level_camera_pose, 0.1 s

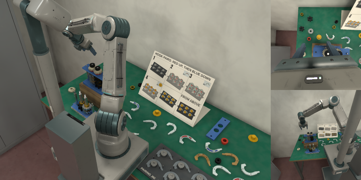R -274 827 1294, 28 87 41, 82 0 -57, 71. Base. Camera 1971, -1 66 75, 100 1 0
R432707573528587541582500443071 B500500500

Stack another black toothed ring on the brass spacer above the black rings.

R431706573 B500500458
